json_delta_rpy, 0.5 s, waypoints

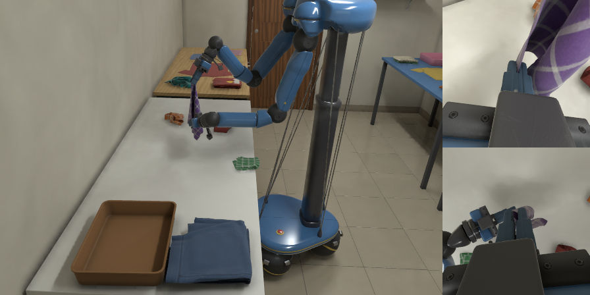R 605 57 372, 50 18 -85, 34 -94 0, 7. L 617 95 149, 55 -72 -42, -79 -61 0, 2. Base. Camera 393 1942 950, 3 -89 -45, -100 -4 2

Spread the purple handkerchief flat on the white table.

{"right": {"position": {"x": 0.0, "y": 0.1, "z": 0.0}, "grip": 0.06}, "left": {"position": {"x": 0.1, "y": 0.2, "z": 0.1}, "grip": 0.00}, "base": {"forward": 0.0, "left": 0.1, "turn_left": 0.0}}
